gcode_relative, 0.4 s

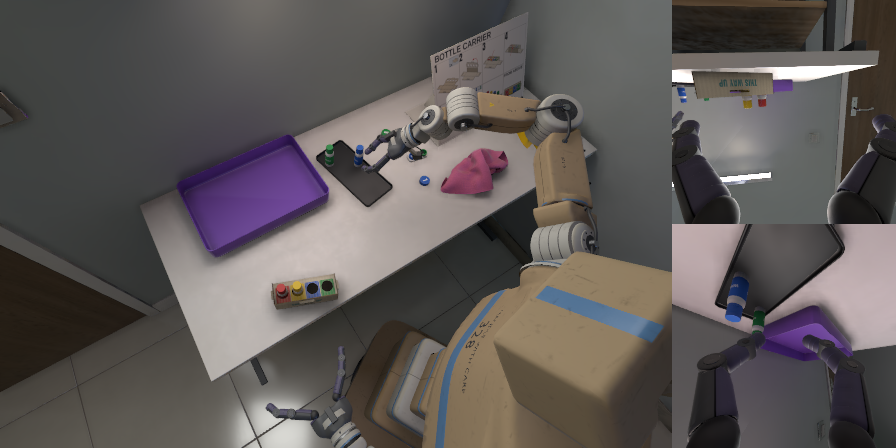R 519 -421 139, 61 21 -77, -32 95 1, 43, tips 0 -30 146, 0 30 146. L 385 160 75, 88 -40 -26, 41 91 0, 126, tips 0 101 127, 0 -100 130. Base. Camera 308 185 963, 20 -41 -89, -87 -49 2

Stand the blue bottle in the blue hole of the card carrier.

T1 G91 G1 X15.6 Y-66.1 Z-13.2 A0.1 B0.0 C-2.8 S44.1
T2 G91 G1 X-0.1 Y-0.4 Z0.1
